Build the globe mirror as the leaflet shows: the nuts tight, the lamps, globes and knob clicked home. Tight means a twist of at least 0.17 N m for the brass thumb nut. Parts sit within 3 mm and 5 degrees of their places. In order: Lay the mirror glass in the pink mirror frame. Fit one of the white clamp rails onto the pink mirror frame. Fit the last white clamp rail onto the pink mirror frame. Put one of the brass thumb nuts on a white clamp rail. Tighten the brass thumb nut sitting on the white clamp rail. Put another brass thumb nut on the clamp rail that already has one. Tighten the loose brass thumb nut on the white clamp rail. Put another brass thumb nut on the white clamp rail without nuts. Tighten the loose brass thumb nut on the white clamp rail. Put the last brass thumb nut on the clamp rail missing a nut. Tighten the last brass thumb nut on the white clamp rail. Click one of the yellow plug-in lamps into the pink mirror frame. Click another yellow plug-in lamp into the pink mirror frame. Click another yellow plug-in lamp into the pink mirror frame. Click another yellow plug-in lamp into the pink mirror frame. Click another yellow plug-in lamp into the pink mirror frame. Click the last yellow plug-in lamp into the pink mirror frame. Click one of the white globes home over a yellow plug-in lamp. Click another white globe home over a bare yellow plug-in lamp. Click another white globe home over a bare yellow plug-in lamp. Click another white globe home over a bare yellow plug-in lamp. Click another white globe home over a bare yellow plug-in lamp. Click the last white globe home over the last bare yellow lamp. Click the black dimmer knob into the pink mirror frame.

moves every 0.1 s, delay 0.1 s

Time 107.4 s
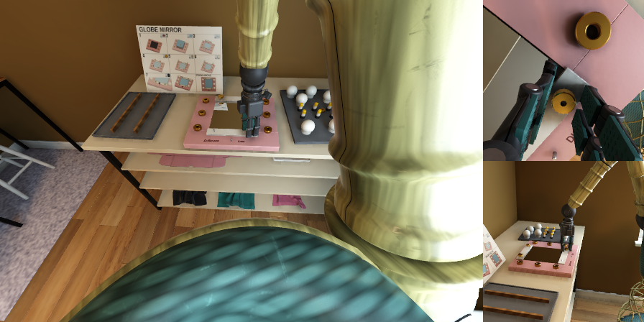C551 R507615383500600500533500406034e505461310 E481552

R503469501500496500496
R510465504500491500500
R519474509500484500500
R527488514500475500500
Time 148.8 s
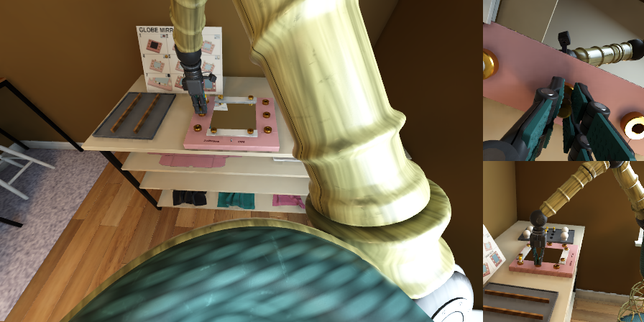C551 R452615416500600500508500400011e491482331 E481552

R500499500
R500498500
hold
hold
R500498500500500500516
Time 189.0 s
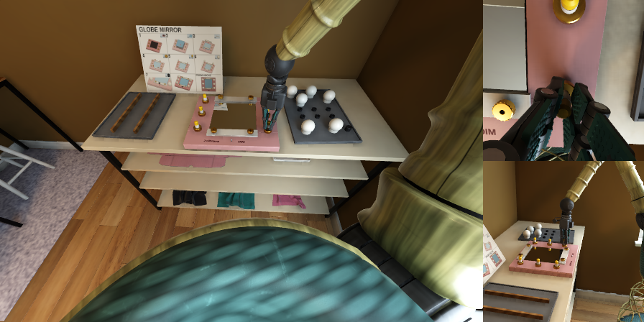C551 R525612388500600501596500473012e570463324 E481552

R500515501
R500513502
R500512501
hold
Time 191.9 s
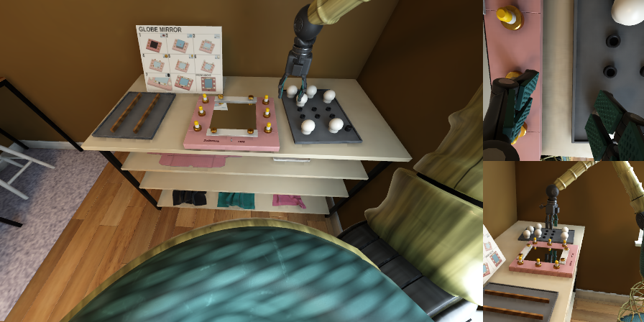C551 R551596418499600499596500473066e592472328 E481552

R534499540e512519518
R532504539e511520520
R530512536e509522522
R524519529e506521520
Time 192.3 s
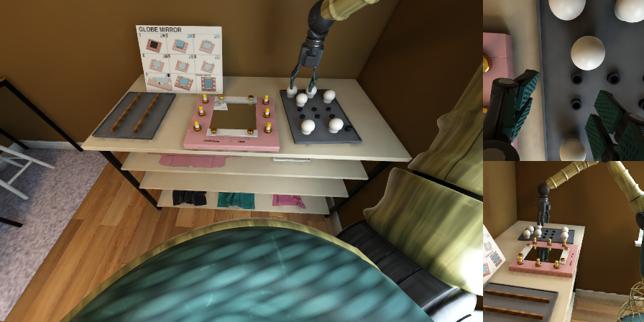C551 R565597435499600499596500473066e597482337 E481552

R516523518e503518517
R508518509e500511511
R502508503e499504504
hold
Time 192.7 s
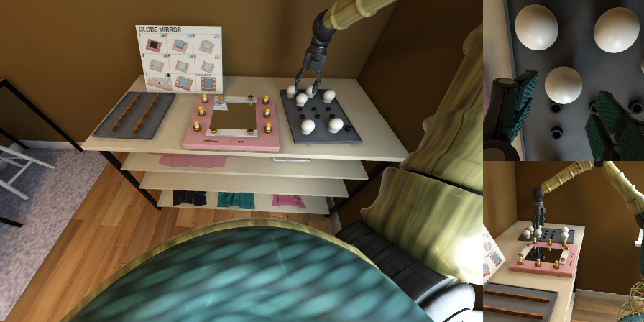C551 R571605442499600499596500473066e598487341 E481552

hold
hold
R499512500
R499524500
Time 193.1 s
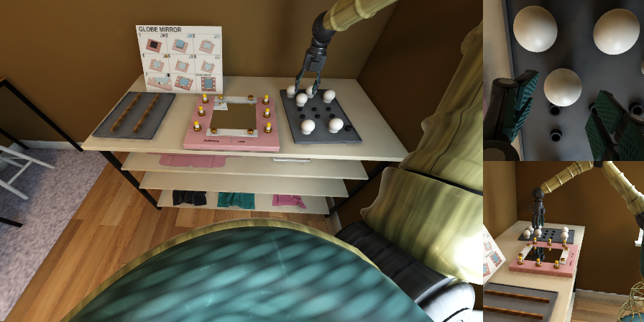C551 R571606443500600500596500473066e597487342 E481552

R499529500
R499524500e500510510
R499515499e502507506
R499506500
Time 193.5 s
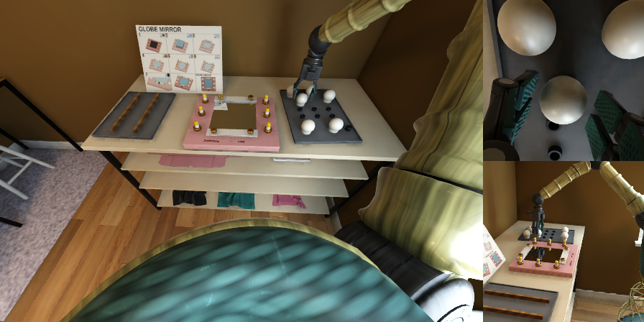C551 R571617442500600500596500473066e597492347 E481552

hold
hold
R500500499500500500470
hold
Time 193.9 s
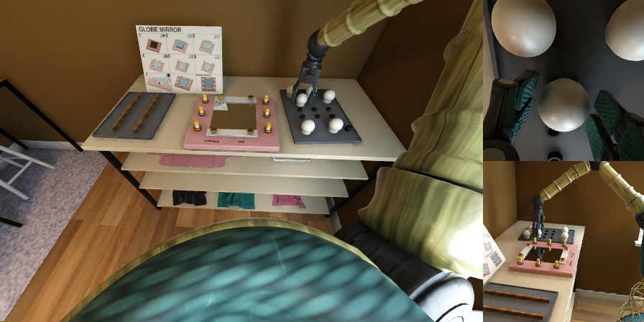C551 R571618443500600500596500473066e597492347 E481552

hold
R499499500
R499497500
R499487500
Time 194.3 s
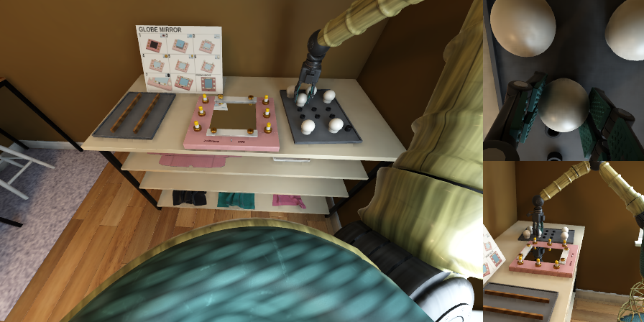C551 R571618443500600500596500473048e597492347 E481552

R500475499
R500462499
R497454499e501484483
R486456501e495485487
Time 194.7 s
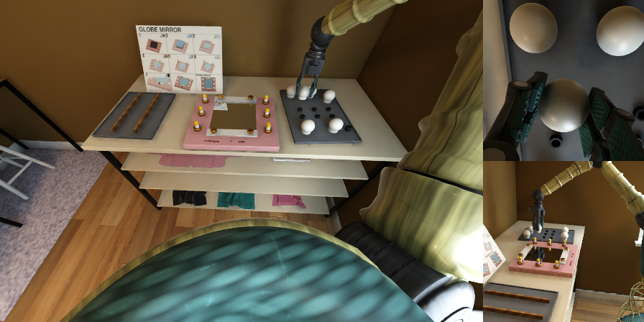C551 R571606443500600500596500473048e597488343 E481552

R473466501e485486494
R459481502e476490503
R451493503e471494509
R449500503e469497511
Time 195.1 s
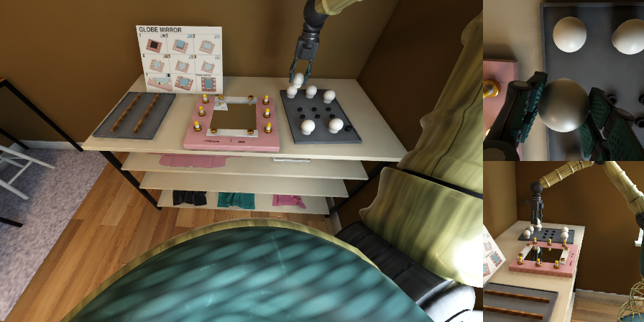C551 R558594443500600500596500473048e592482340 E481552

R448501503e469498511
R451505503e470501512
R456510503e473503512
R467516501e480506511
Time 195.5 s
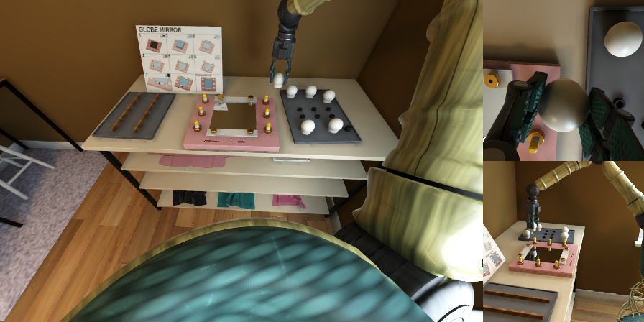C551 R534597445500600500596500473048e575482347 E481552

R480516501e488506509
R491510500
hold
hold
